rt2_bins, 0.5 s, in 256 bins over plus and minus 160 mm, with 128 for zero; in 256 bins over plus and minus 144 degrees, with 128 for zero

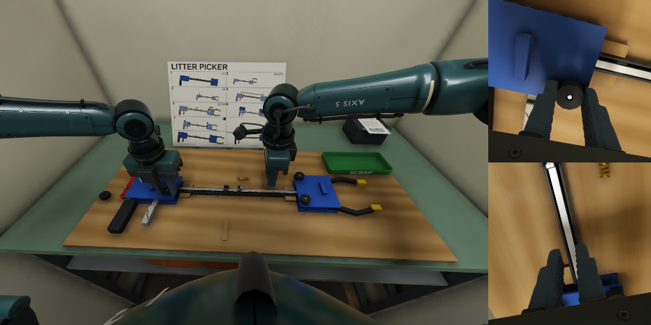R 437 -56 81, -1 -1 -100, 100 1 -1, 14. L 406 222 59, 0 0 -100, 1 -100 0, 26. Base. Head 2 43. Camera 112 3 441, 73 3 -68, 4 -100 0

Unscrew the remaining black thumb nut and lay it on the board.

0 128 128 128 128 128 128 222 128 128 128 128 128 183 255 128 128 128 128 128
